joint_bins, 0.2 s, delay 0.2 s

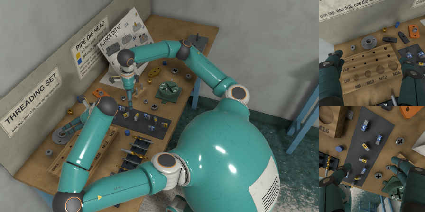R joints 136 37 -70 84 106 -102 121, 486 36 119, 2 0 -100, 75 -66 1, 92, tips 0 -57 146, 12 52 147, -12 52 147. L joints 116 101 -41 133 89 -96 148, 470 299 199, 65 11 -75, 1 -99 -14, 126, tips 0 75 145, 12 -74 147, -12 -74 147. Torso joints 332. Base. Camera -173 567 980, 45 -50 -74, -74 -67 0

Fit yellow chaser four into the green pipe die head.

126 127 127 129 126 129 128 128 128 132 128 128 122 128 128 122 128 128 128 128 128 128 128 128 255 128 128 128 128 128 128 128 128 128 128 128 128 128
